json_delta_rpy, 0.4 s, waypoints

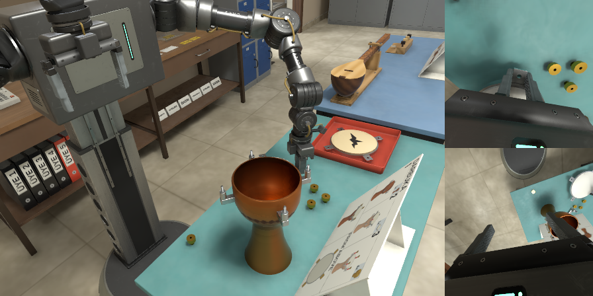R 360 -143 545, 0 0 -100, 0 100 0, 110. L 487 419 54, 0 0 -100, 80 -59 0, 26. Base. Camera 939 -372 780, -60 56 -57, 73 68 -10

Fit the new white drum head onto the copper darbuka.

{"right": {"position": {"x": -0.1, "y": 0.1, "z": 0.0}}, "left": {"position": {"x": 0.2, "y": 0.2, "z": 13.8}, "rotation": {"roll": 0.1, "pitch": -0.1, "yaw": 0.0}, "grip": 0.00}}
